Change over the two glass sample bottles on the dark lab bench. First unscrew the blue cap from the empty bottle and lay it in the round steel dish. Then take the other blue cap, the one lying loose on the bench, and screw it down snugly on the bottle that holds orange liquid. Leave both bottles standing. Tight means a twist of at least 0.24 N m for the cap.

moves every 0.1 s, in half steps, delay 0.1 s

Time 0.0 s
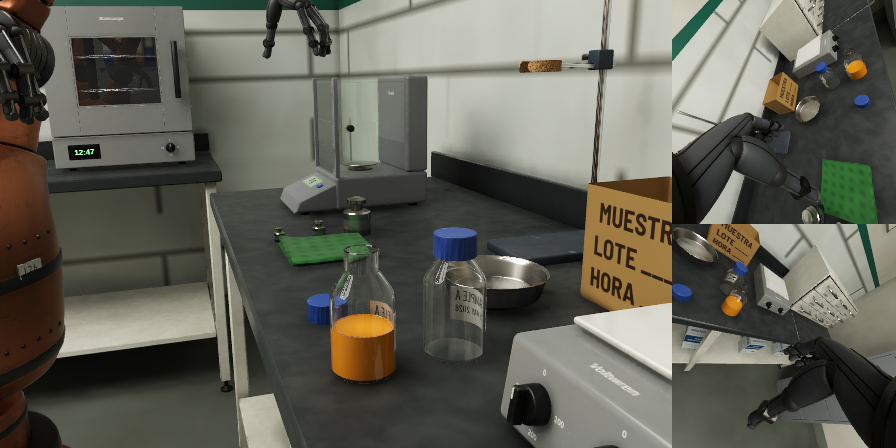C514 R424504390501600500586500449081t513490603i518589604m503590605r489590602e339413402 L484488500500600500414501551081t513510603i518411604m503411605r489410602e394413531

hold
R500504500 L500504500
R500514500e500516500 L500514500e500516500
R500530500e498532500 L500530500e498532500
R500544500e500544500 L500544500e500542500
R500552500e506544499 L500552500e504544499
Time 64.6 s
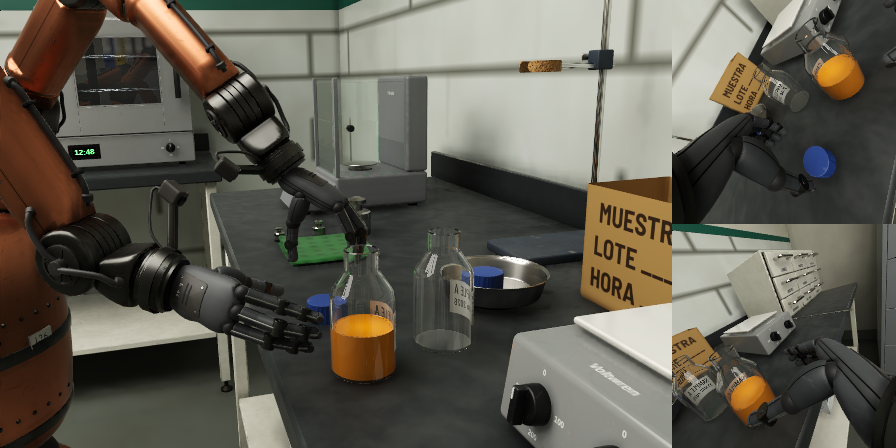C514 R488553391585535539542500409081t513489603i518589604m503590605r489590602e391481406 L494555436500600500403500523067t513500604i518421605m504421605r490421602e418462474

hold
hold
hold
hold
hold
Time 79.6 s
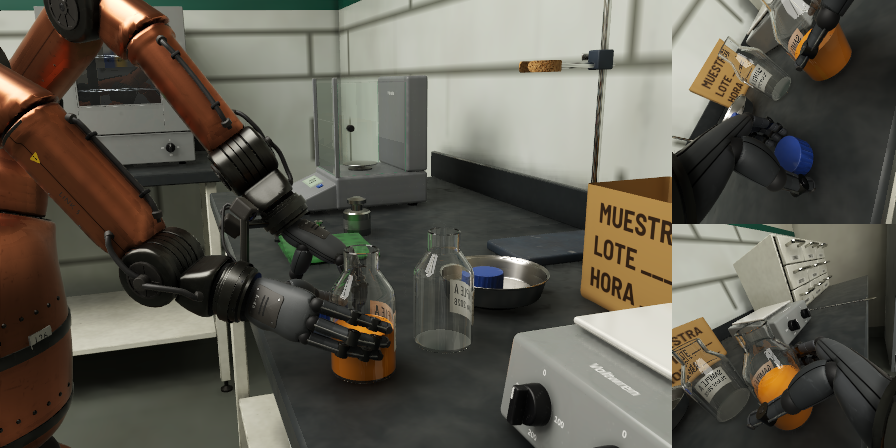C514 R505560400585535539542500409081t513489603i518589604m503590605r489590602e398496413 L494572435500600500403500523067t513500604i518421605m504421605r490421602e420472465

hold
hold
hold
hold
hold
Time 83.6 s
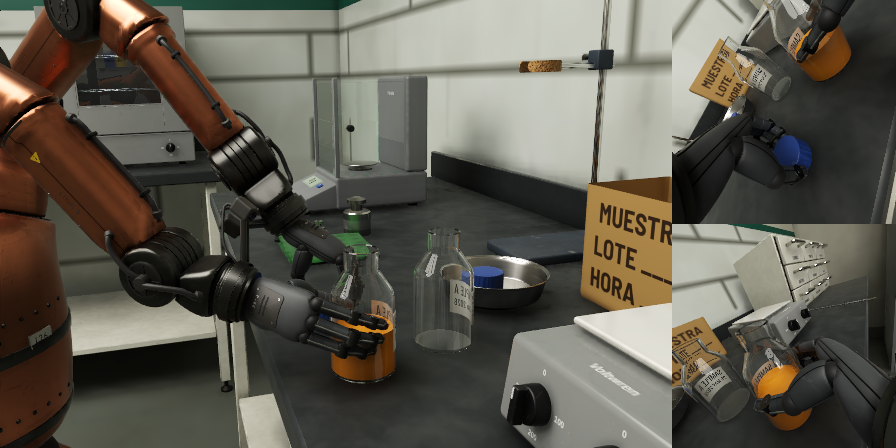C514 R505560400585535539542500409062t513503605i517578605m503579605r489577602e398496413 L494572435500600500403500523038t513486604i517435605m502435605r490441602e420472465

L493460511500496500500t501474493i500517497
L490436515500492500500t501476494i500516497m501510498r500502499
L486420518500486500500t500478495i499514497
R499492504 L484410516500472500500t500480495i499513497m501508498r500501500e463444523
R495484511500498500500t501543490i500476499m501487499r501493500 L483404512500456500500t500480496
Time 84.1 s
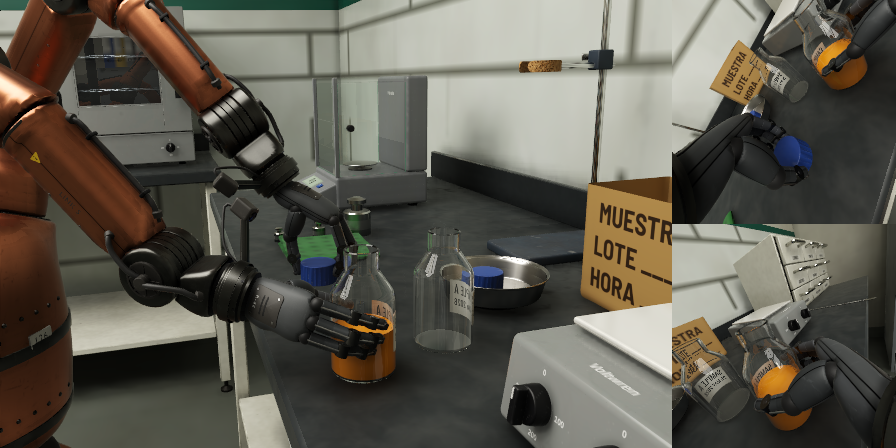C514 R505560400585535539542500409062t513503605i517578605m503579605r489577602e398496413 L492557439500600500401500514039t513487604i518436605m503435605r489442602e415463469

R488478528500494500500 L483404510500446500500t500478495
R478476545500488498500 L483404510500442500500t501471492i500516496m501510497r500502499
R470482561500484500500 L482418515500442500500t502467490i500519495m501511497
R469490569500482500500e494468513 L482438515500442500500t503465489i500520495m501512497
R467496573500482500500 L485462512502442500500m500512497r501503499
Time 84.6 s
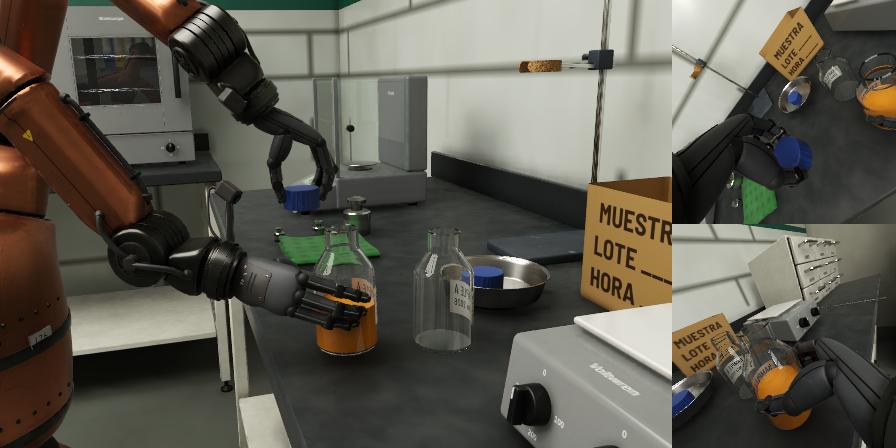C514 R499556411581535547550500413062t512503605i518578605m503579605r489577602e397489414 L488534442500600499406500465038t512487604i518437605m504436605r489443602e404454469

R467500573500480500500 L489482508502442500500
R467498571502480500500 L491492505500442500500t502468490i498518495
R467498571502480500500 L493494505500442500500t502470491i498517496m500511497r500502500
R467498573500480498500 L493494509500442500500t502472493i499516497m501510498r500501500
R467500571500482500500 L491496509500442500500t502473494i499515497
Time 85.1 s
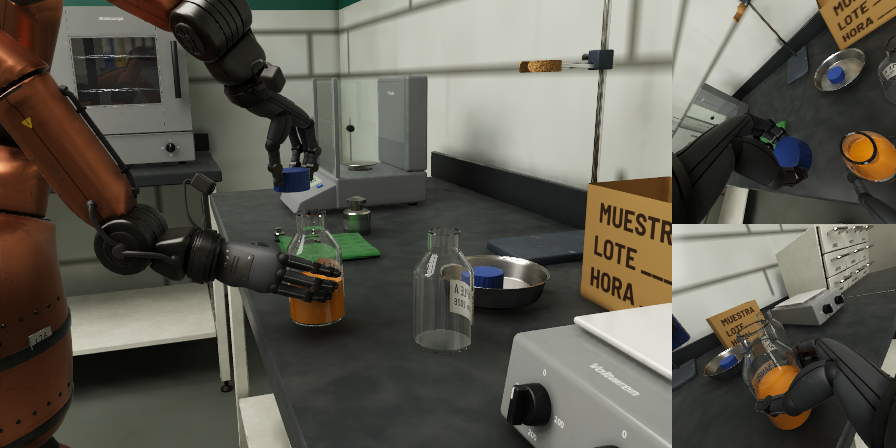C514 R490556431571535561565500424062t512503605i518578605m503579605r489577602e395483417 L485530444500600500438500421038t512487604i518437605m503436605r489443602e404459462

R470502565500484500500e500490518 L491498507500442502500t502474494r500502500
R475504554500486500500e502496518 L491498507500442502500t502476495i499514497m500510498
R481508539500490500500 L493500507500450500500t501477495m500509498r500501500
R487506524500494500500 L495500505502464500500i500513497r501500500
R493502511 L494498503502478500500t501476494r500499500
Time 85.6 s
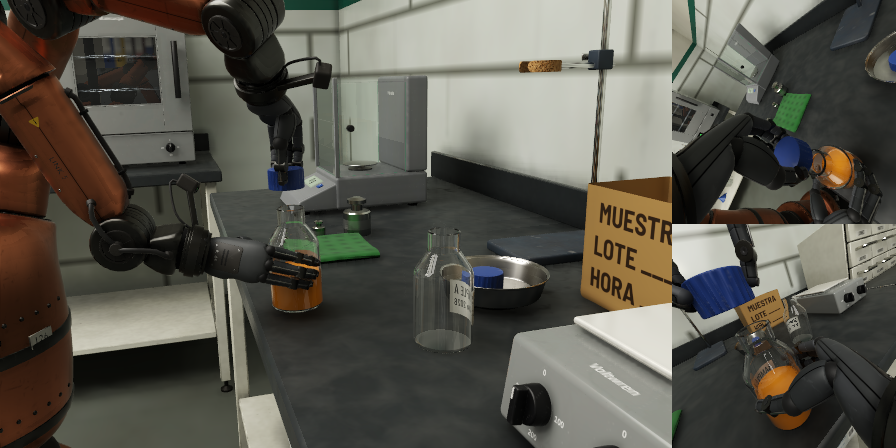C514 R484558445564535569573500432062t512503605i518577605m503579605r489577602e395481421 L483530446500600500484500401039t513487605i518436605m503436606r489443602e411470458

Lt502474493i499515496m501510497r500500499
Lt502472492i499516496r500502499
Rt504543490i499476499r501493500 Lt502469491i499517496m500511497r500503499
Lt502468490i499518495
R498502500 Lm500512497
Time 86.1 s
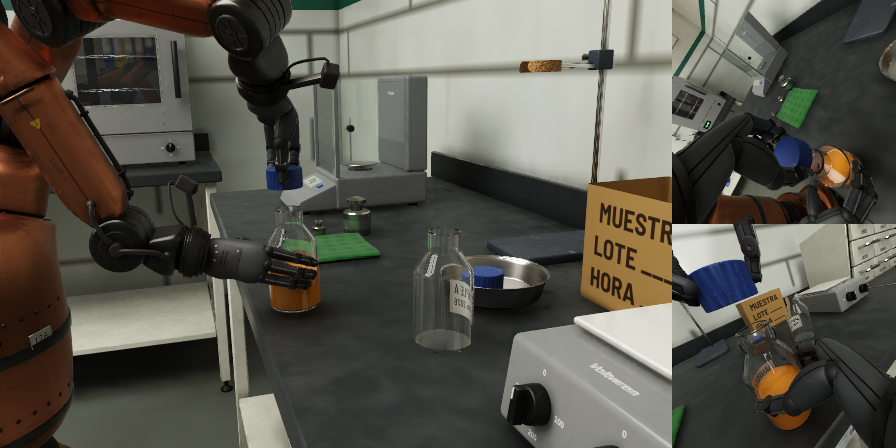C514 R483559446563535569574500433062t512503605i517578605m503579605r489577602e395481421 L483529446500600500490500400038t513487604i518437605m503436605r489443602e413473457

R498506500 Lt502470492i499518496m501511497
R498508500 Lt502471492i499517496
R500508500 Lt502473493i499516497r501501500
R500510500 Lt501474494i499515497m500510497
R498498500 Lt501476494i500514497m500509497
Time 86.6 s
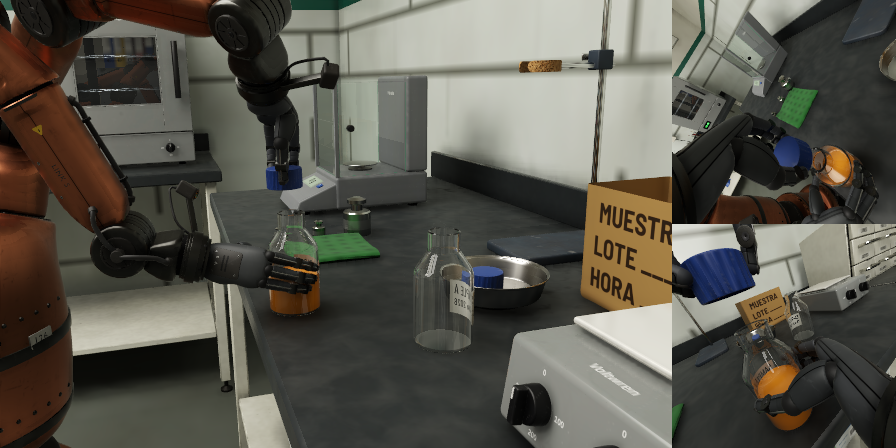C514 R484560446563535569574500433063t514503605i518578606m503579605r490577602e396483421 L483529446500600500490500400039t513487604i517436605m503436605r489443602e413473457

R498496500
Lt501476495
Li499514497
hold
hold
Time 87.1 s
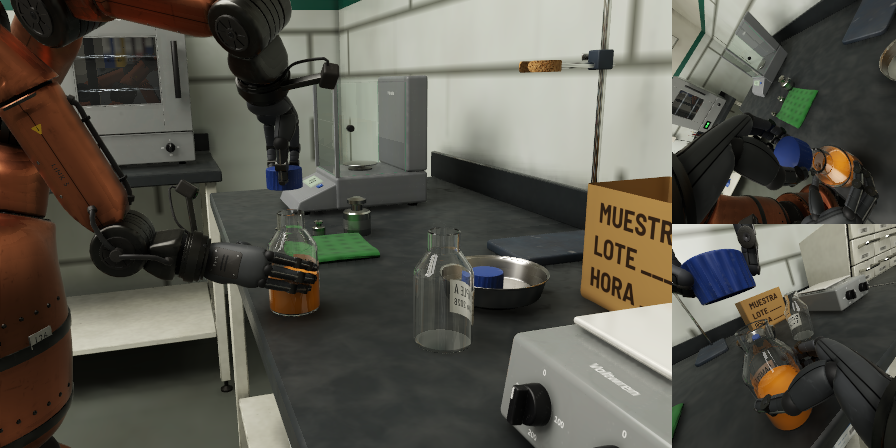C514 R483560446563535569574500433063t513503605i517578606m503579605r490577602e396483421 L483529446500600500490500400039t513488605i518437605m503436605r490443602e413473457

Lt501474494i499514497
L500502500t502470491i499517496m501511497r500502500
L500506500t502469491
L502510500t502468490i500518495
L502510500r500501500
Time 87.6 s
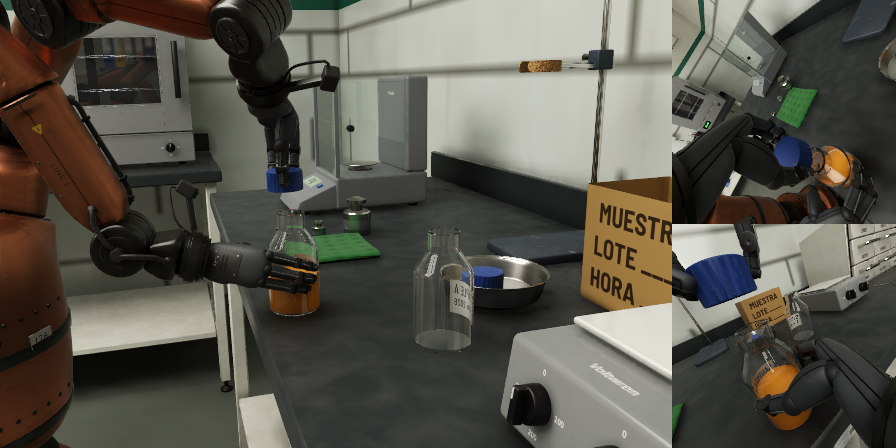C514 R483560446563535569574500433063t513503605i517578606m503579605r489577602e396483421 L483530446500600500490500400038t513487605i517436605m503436605r489443602e413473457

L502510498t501469491r500500499
L502510498t501471492i499517496
L502510500t501472492i498516496r500501500
L502510500t502474494i498515497m500510498
L502510500t502475494i499514497
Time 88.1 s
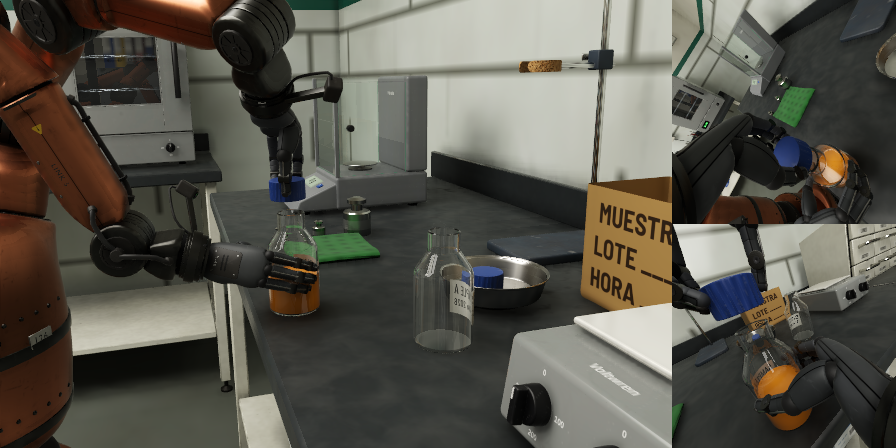C514 R483560446563535569574500433063t513503605i517578606m503579605r489577602e396483421 L484533446500600500490500400039t512487605i518437605m504436605r489442602e414475457

L502510498t501476494
Rt501542490 L502510498i500514497
L500510500t501477495
L498510502t501475494m501510497
L498510500t501474494i499515497
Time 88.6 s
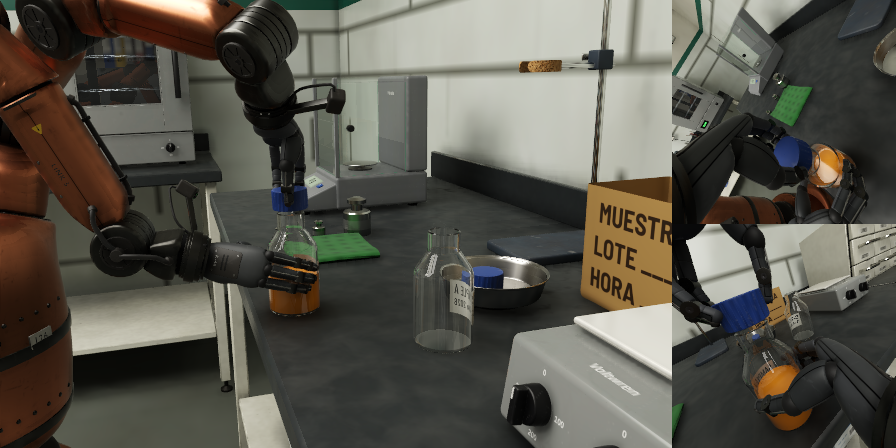C514 R483560446563535569574500433063t513503605i517577606m503579605r489577602e396483421 L484537446500600500490500400039t513487604i518436605m503435605r489442602e415477456

L500510498
L500510500t502473493i499516496
L498510502
L498510500t502472493
L498510500t502471492m500511497
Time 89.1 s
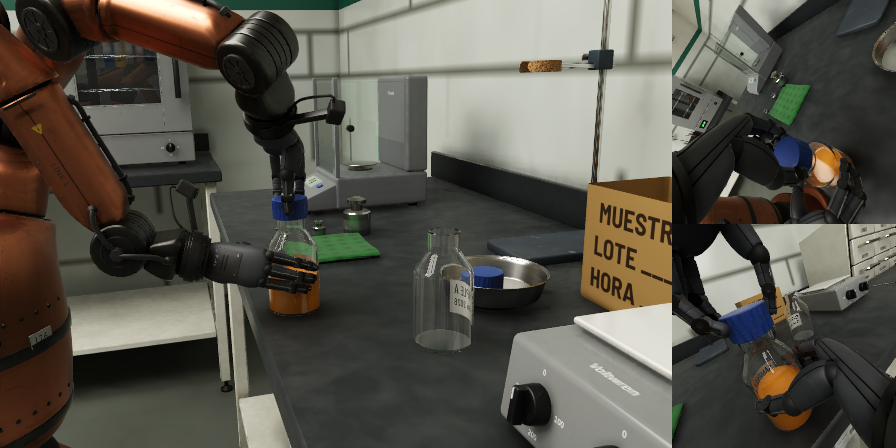C514 R483560446563535569574500433063t513503605i517577606m503579605r489577602e396483421 L484540446500600500490500400039t513487604i518437605m504436605r489442602e415477456

L500510500
L500510500
L500512500
L498512500
L498498500
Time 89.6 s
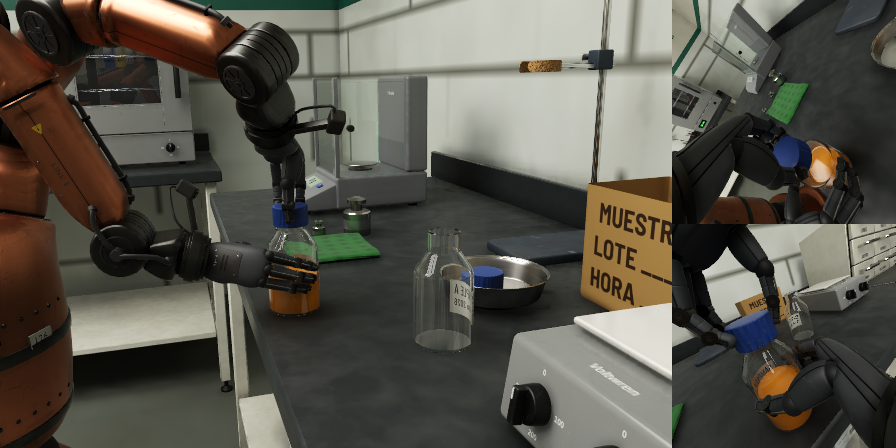C514 R483560446563535569574500433063t512503605i517577606m503579605r489577602e396483421 L484542446500600500490500400038t513487604i518436605m503436605r489442602e415478455

hold
hold
hold
hold
hold
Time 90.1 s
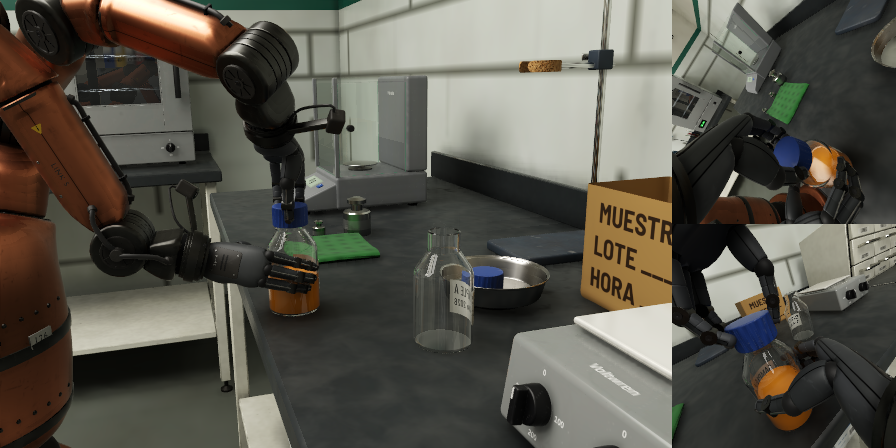C514 R483560446563535569574500433063t512503605i517577606m503579605r489577602e396483421 L484542446500600500490500400038t513487604i518437605m503436605r489442602e415478455

L500500498500544500500t502472493m501511497
L500500498500590500500
L496500497500608500500
L497502496500610500500
L497502496500610500500t501473493m501510497r501500500
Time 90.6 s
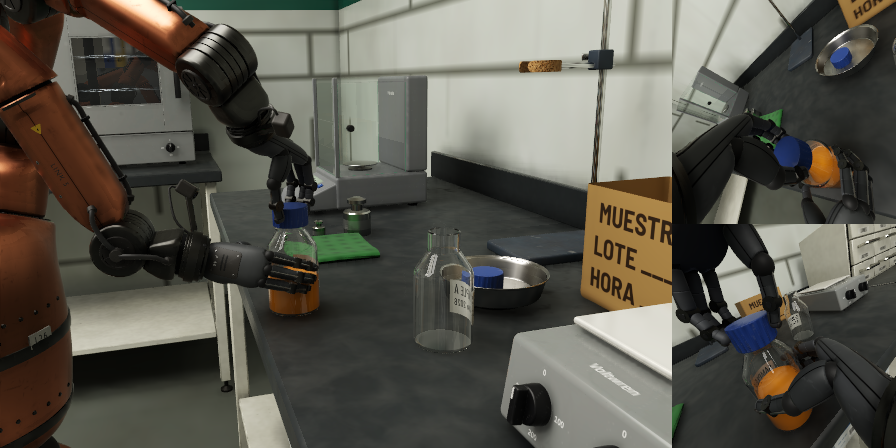C514 R483560446563535569574500433063t512503605i517577606m503579605r489577602e396483421 L484542445500600500434500425039t513487605i517436605m503436605r489443602e405465457

L496504497500610500500
L496504497498608500500
L494504499498606500500
L494506501498592500500t501471492m501511497r500502499
L496506501500578502500
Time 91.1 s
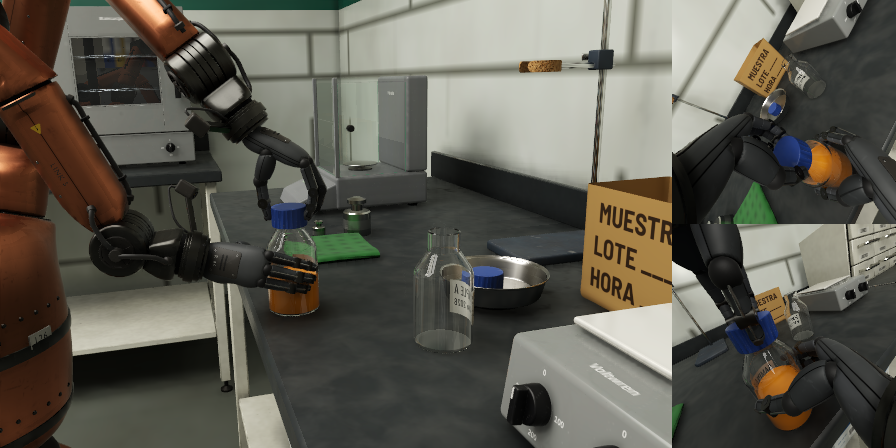C514 R483560446563535569574500433063t512503605i517577606m503579605r489577602e396483421 L483542445501600500401501514039t513487604i517436605m503435605r490442602e404450476

L496508501500572502500t501470492i499517496
L498508502500566502500e564520613
L498508502500560502500e558532603
L498508502498558502500e558542597
L496508503499560504500e554552590
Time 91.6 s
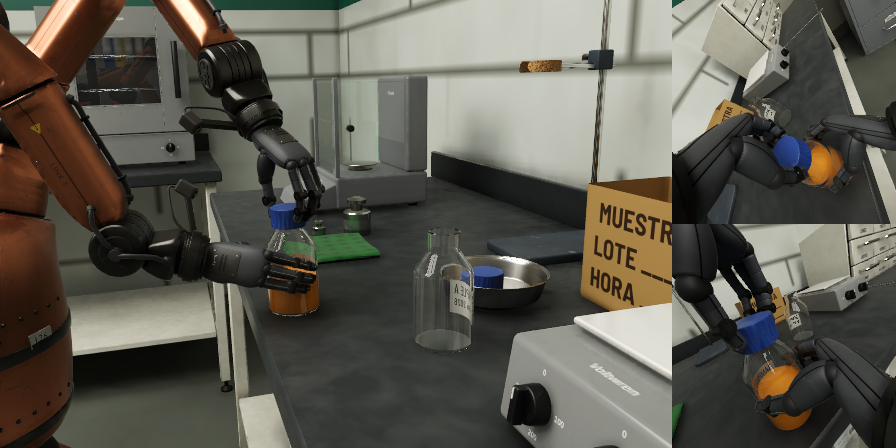C514 R483560446563535569574500432063t512503605i517577606m503579605r489577602e396483421 L482542444502600501428501570038t512487604i517436605m504435605r490442602e418451504

L496508503501568504500e555568581
L496508503501576504500e558582573
Rt504542490 L499508504499584504500e558592555
L499508506499596506500e560602526
L499506506499606506500e559606490
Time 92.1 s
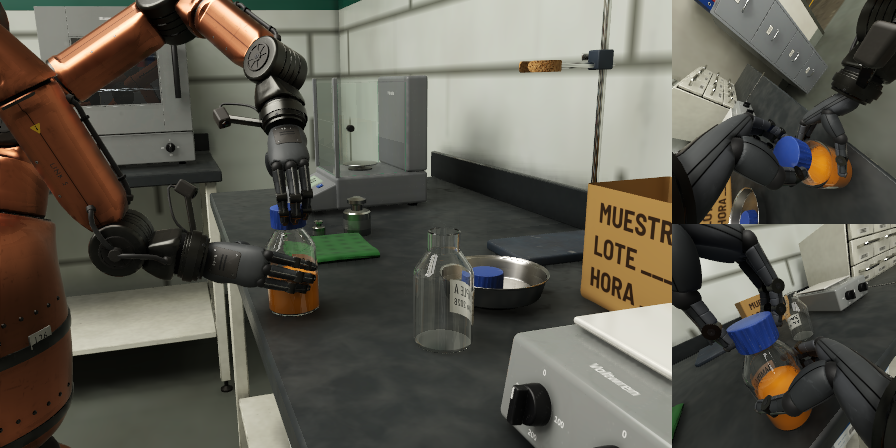C514 R483560446563535569574500432063t512503605i517577606m503579605r489577602e396483421 L482542445502600500489500599039t512487604i517437605m504436605r490442602e432468523

L501506506501608504500
L501506504501608504500
R500498500 L499504504501606504500
L499504504501588504500
L496504503501550504500
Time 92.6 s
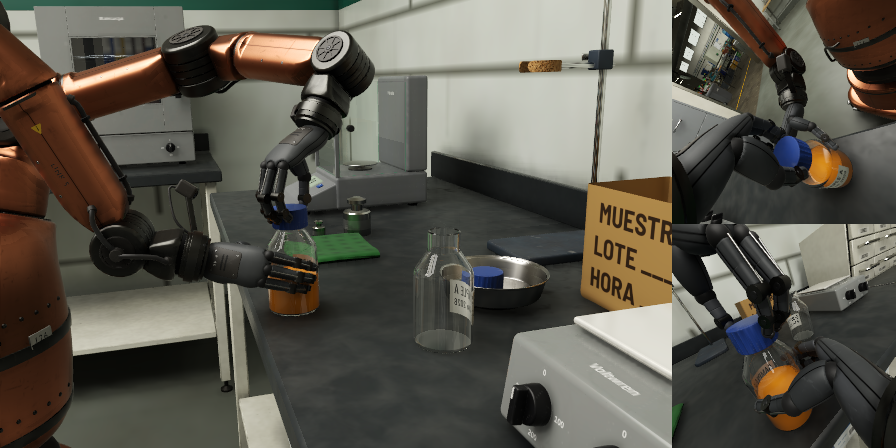C514 R483560446563535569574500433063t513503605i517577606m503579605r489577602e396483421 L483542446501600499576500565039t513487604i517436605m504436605r490443602e444491509

L496504503
R500498502
hold
L500498500500500500500
hold
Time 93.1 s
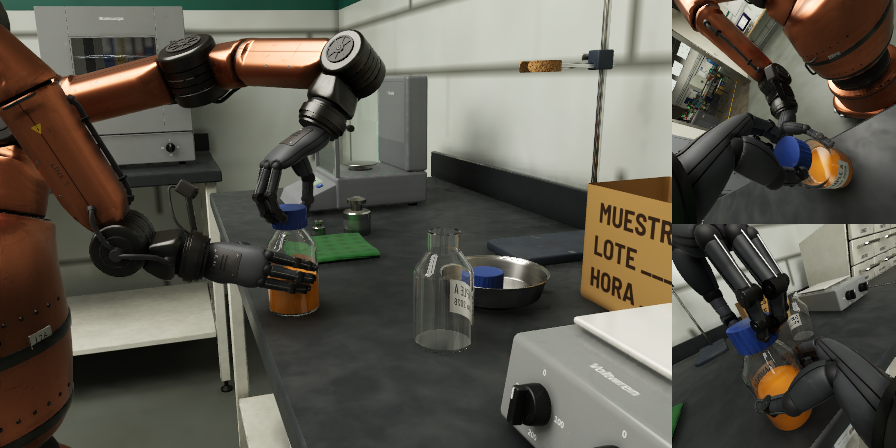C514 R483560446563535569574500433063t513503605i517577606m503579605r489576602e396483421 L483542446501600499585500553039t513487604i517437605m504436605r490443602e444495501

L498500500
hold
Lt501478495i500512498m500508498
L498502502500498502500t500494500i500504500m500502500r500501500
L496504503501496504500t500501500i500499500m500499500r500499500
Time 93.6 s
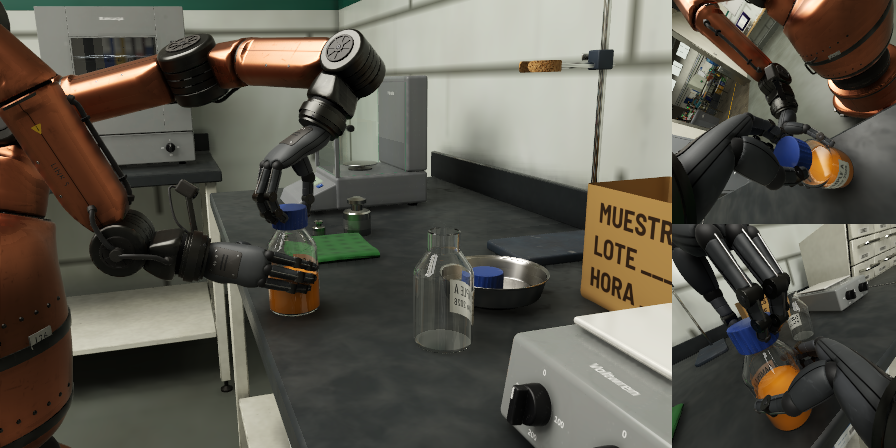C514 R483560446563535569574500433063t513503605i517577606m503579605r489576602e396483421 L483542446501600499584499554039t513487604i517436605m504436605r490443602e444495501

L496504503501494504500t500503500i500496500m500496500r500496500
L498504500500482502500t500505500i500494500m500494500r500493500
L500502500500446500500t501509499i500490500m500490500r500484500
L498500500500410498500i500493500m500494500r500487500
L496498501500394500500t500503500r500491500
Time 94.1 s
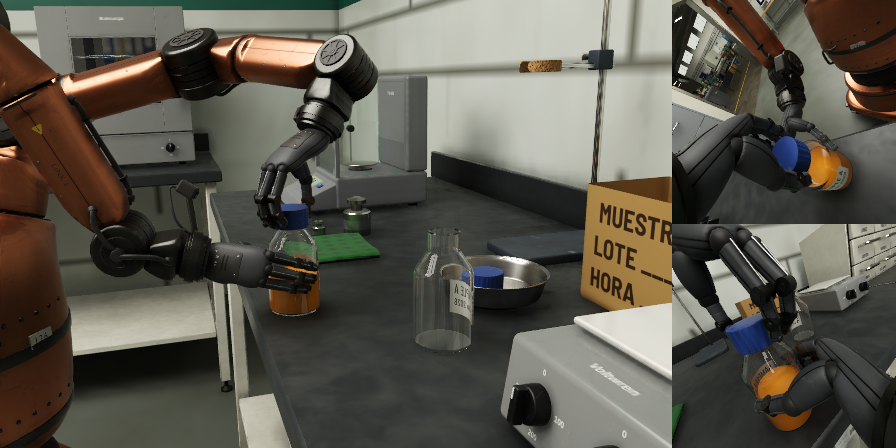C514 R483560446563535569574500433063t513503605i517577606m503579605r489576602e396483421 L483543446500600500566500575055t513496604i517428605m503428605r489431602e444492508

L498498498500390500500t500499500
L500498498500390500500
L500498500500394498500t500498500r500499500
L498498498498408498500
L500498498498418498500
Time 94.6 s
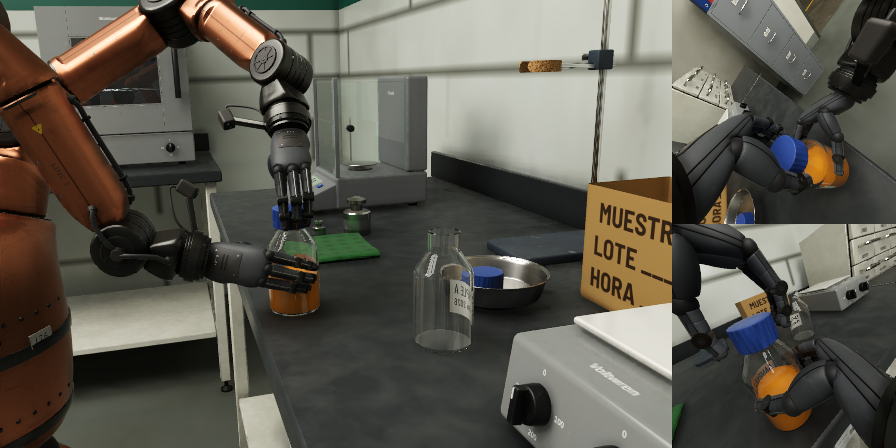C514 R483560446563535569574500433063t513503605i517577606m503579605r489576602e396483421 L482543446500600501474499597057t513496604i517426605m503426605r489426602e433470523

L502498500500426498500
L502496500500432498500e449440422
L500496500500438500500
Rt502542490 L502498500500440500500e449462404
L502496498500436500500e443472393
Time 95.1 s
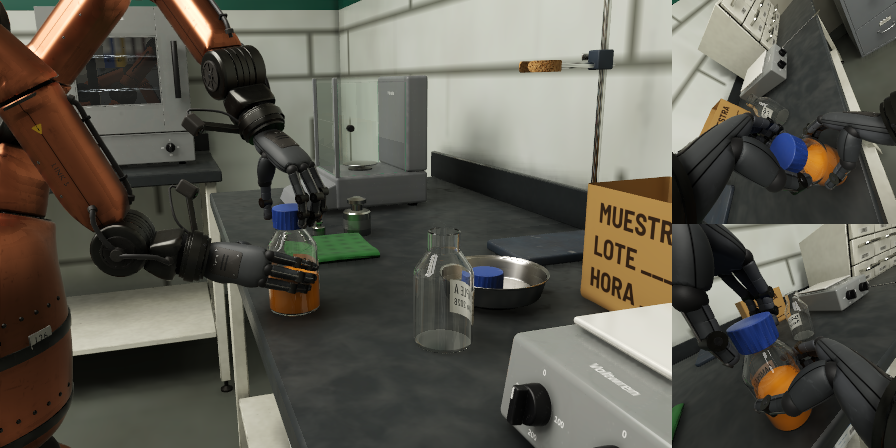C514 R483560446563535569574500433063t513503605i517577606m503579605r489576602e396483421 L482543445500600500422500563057t513496604i517426605m503426605r489425602e419452506

L502498498500430500500e440486385
L502498500502424498500
L504496499504414497500e444514386
L504496499502400498500
L504498501502392498500
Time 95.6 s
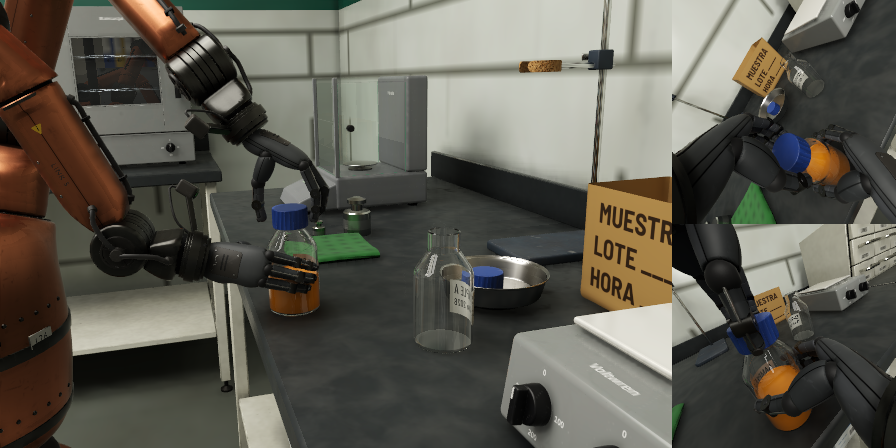C514 R483560446563535569574500433063t513503605i517577606m503579605r489576602e396483421 L483543445500600499400500497057t513496604i517426605m503426605r489425602e404449477

L502500500502392500500
L500500498502392502500
L500502500502392502500
L500502500502392500500
L500502500500394500500
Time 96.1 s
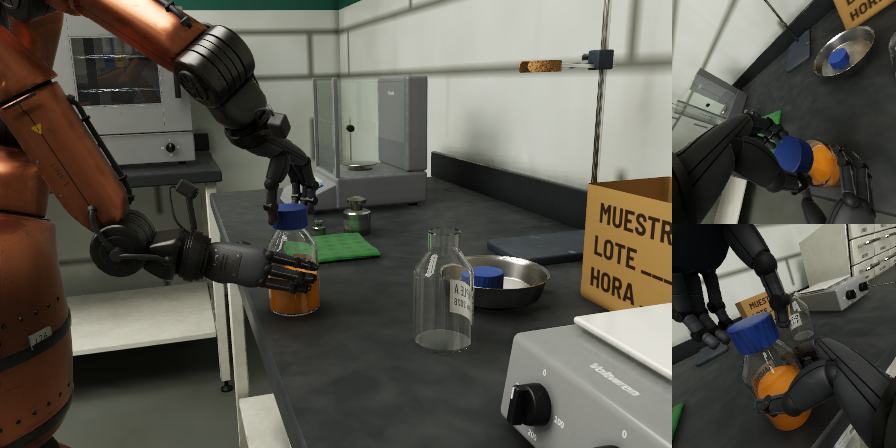C514 R483560446563535569574500433063t513503605i517577606m503579605r489576602e396483421 L484542445500600500449500414057t513496604i517426605m503426605r489425602e405465458

L498500502500426500500
L498500502500468502500
hold
hold
Lt500496500i500502500m500502500r500502500
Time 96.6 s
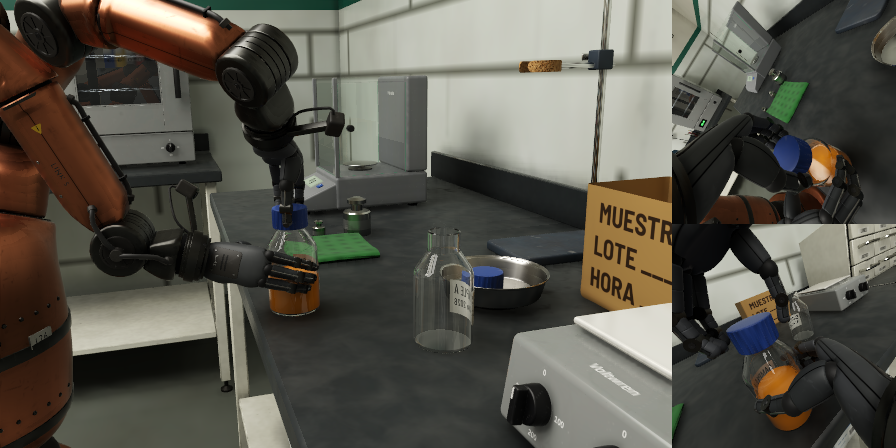C514 R483560446563535569574500433063t513503605i517577606m503579605r489576602e396483421 L484543445500600500491500400057t513496604i517426605m503426605r489425602e415479455

Lt500487500i500512500m500512500r500512500
Lt500487500
L498498500500502500500t500488500i500512500m500512500r500512500
L498498500500506500500t500494499i500502499m500499499r500502500
L498500500500516500500t502477495i500509498m500503498
